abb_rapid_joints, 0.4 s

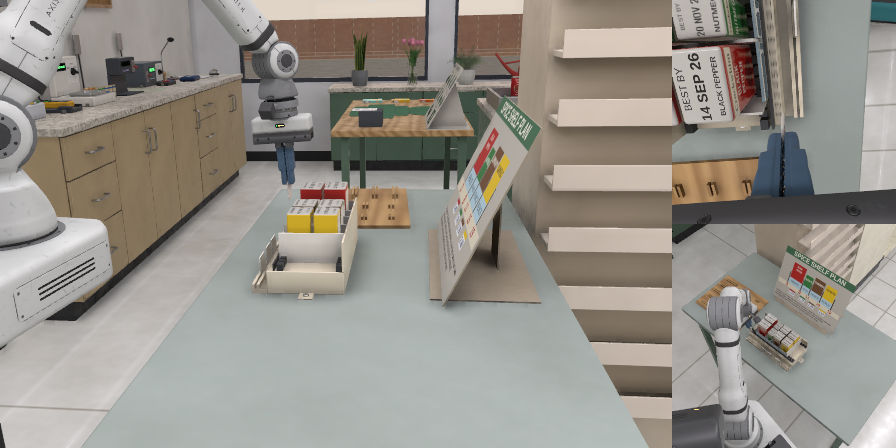R joints 39 29 111 -3 37 134, 445 -325 134, 2 -6 -100, -16 99 -6, 1. Torso joints 551. Base. Camera -710 -741 418, 92 26 -30, 26 -97 -2
MoveAbsJ [39.3,28.5,111.1,-3.2,37.5,133.9], vmax, fine, tool0;
g_MoveTo 1.2;
Set_torso [550.5];
Set_base [0.0,0.0,0.0];

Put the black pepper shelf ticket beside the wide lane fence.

MoveAbsJ [41.9,28.6,120.9,-5.6,27.2,134.0], vmax, fine, tool0;
g_MoveTo 0.2;
